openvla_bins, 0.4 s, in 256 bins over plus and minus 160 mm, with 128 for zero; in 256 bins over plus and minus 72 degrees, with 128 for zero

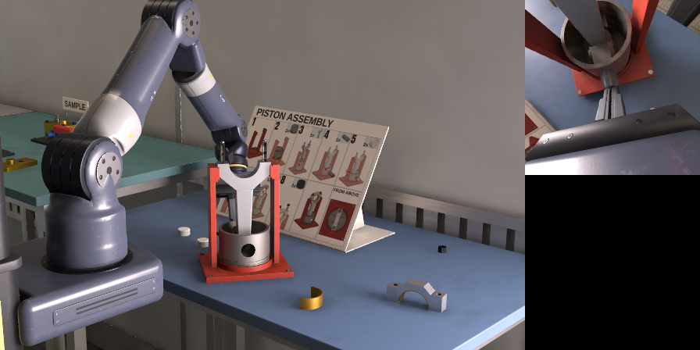R -55 115 1829, 9 96 -26, -98 4 -19, 2. Base. Camera 624, 0 -97 -25

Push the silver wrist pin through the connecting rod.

132 133 108 128 128 128 14 128 128 128
